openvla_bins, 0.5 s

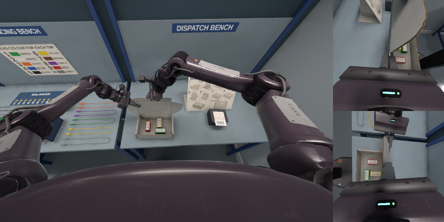R -103 -80 631, -51 30 80, -11 -95 29, 0. L -181 -37 722, 77 33 55, 2 84 -54, 2. Base. Camera 791, 0 -53 -85

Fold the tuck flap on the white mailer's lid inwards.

128 173 150 128 128 128 0 128 128 128 128 128 128 0 128 128 128
